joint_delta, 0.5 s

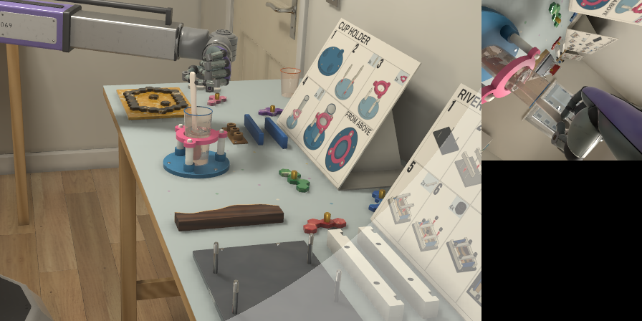R joints 5 87 230 -89 -91 4, 700 -283 189, -69 -73 -2, 73 -69 0, 0, tips 18 37 104, 19 58 104, 7 33 70, -8 29 64, -17 31 56. Torso joints 600. Base. Camera 818 -1888 659, 0 93 -37, 100 2 4

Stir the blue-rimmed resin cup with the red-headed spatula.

R515500504499513499500t499502498i501494497m500500500r500500499l501500501 B500500500
